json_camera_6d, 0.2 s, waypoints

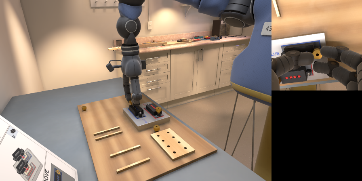R -7 44 630, 6 93 36, -21 -34 92, 4, tips 0 -16 158, 15 16 160, -15 4 156. Camera 319, -6 -93 -36
{"arm": {"position": [-0.007, 0.044, 0.630], "rotation": [-0.976, 0.130, -0.174, -0.209, -0.340, 0.917], "gripper": 0.004, "thumb": [0.000, -0.016, 0.158], "index": [0.015, 0.016, 0.160], "middle": [-0.015, 0.004, 0.156]}}

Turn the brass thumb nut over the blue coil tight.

{"arm": {"position": [-0.007, 0.044, 0.628], "rotation": [-0.979, -0.012, 0.202, 0.193, -0.364, 0.911], "gripper": 0.000, "thumb": [0.000, -0.006, 0.153], "index": [0.015, 0.004, 0.155], "middle": [-0.015, 0.001, 0.156]}}
